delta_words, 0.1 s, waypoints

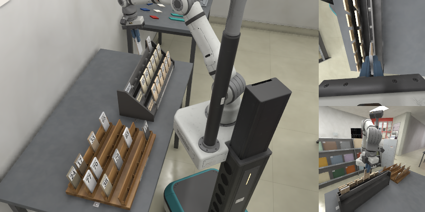R -109 822 1368, 20 98 -5, -95 21 24, 6. Base. Camera 1113, 1 69 72, 100 -1 0

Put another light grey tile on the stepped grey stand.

R right 16 down 8 away 54 tipaway 1 close 6 B499500500
